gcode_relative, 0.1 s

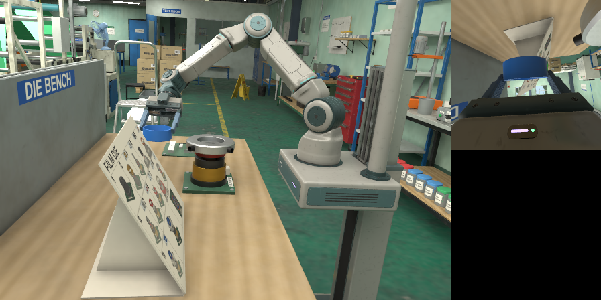R 604 81 207, 14 83 -54, -99 16 0, 88. Base. Camera 475 1205 471, -7 -96 -28, -100 6 6

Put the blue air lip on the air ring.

G91 G1 X-21.2 Y-10.7 Z4.6 A-0.1 B-0.1 C0.4 S78.1
